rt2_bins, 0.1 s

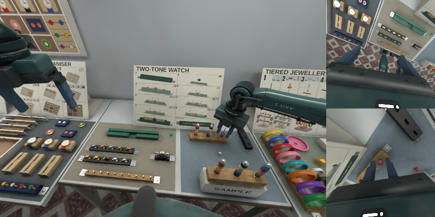R 438 -312 57, 0 0 -100, -76 -65 0, 29. L 403 259 289, 1 0 -100, 0 -100 0, 110. Base. Camera 114 -10 493, 76 -9 -64, -11 -99 0

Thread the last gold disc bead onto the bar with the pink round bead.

0 128 128 133 128 128 126 188 128 128 128 128 128 128 0 128 128 128
